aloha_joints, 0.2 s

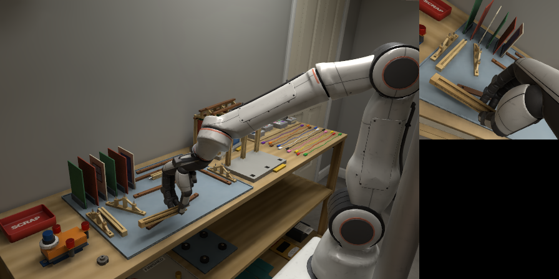R joints -26 -8 131 -41 34 48, 503 178 77, -4 5 -100, 99 -10 -5, 12, tips 21 49 176, 34 82 178, 9 83 178, -14 60 80, -31 60 72. Torso joints 468. Base. Camera -113 726 616, 63 -69 -36, -73 -68 4
[-0.453, -0.139, 2.287, -0.712, 0.601, 0.838, 0.09, 0.021, 0.049, 0.176, 0.034, 0.082, 0.178, 0.009, 0.083, 0.178, -0.014, 0.060, 0.080, -0.031, 0.060, 0.072, 0.468, 0.000, 0.000, 0.000]

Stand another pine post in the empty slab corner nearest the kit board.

[-0.326, -0.147, 2.212, -0.419, 0.726, 0.564, 0.00, 0.024, 0.075, 0.167, 0.032, 0.070, 0.173, 0.008, 0.071, 0.172, -0.015, 0.061, 0.079, -0.031, 0.060, 0.072, 0.468, 0.000, 0.000, 0.000]
